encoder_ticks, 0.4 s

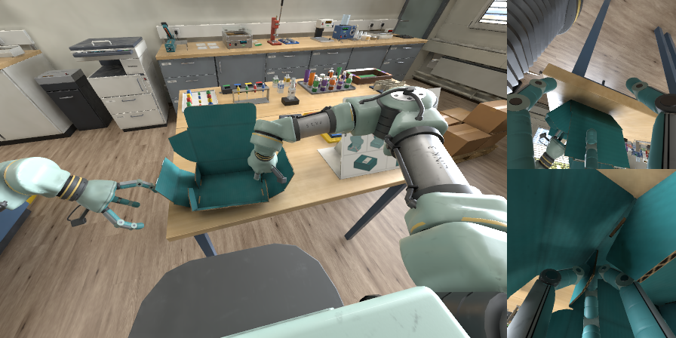R joints 98 31 -107 114 -136 89 154, 523 -122 47, 35 -1 -94, 5 100 0, 0, tips 0 -10 145, 4 3 145, -6 3 145. L joints 63 69 -66 106 -93 79 67, 451 271 50, 8 -60 -80, 53 70 -48, 108, tips 0 62 147, 54 -31 147, -54 -31 147. Torso joints 326. Base. Head -11 46. Camera 103 -14 512, 68 -14 -72, -19 -98 0
3162,2404,834,3340,498,3055,3796,0,0,-10,145,4,3,145,-6,3,145,2764,2831,1296,3256,991,2946,2805,108,0,62,147,54,-31,147,-54,-31,147,326,0,0,2048,1921,2569

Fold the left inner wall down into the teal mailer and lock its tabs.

3155,2402,830,3333,501,3052,3792,19,0,9,134,-19,-11,126,18,-10,127,2731,2816,1321,3313,1004,2863,2911,109,0,63,147,54,-32,147,-54,-31,147,326,0,0,2048,1921,2569
